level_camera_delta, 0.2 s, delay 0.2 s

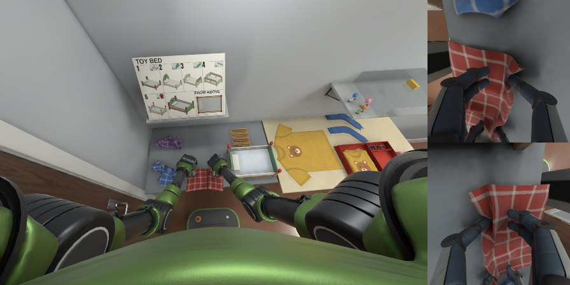R 10 1040 318, 1 97 -25, 6 -26 -97, 30, tips 0 -24 146, 12 23 147, -12 22 147. L -145 1040 319, 1 97 -26, -6 26 96, 31, tips 0 25 146, 12 -23 147, -12 -23 147. Base. Camera 1063, 0 88 47, 100 0 0

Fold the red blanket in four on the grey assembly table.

R499501508500500500485t500508500i500491500m500491500 L500502506500500500487t500493500i500507500m500507500 B500500500
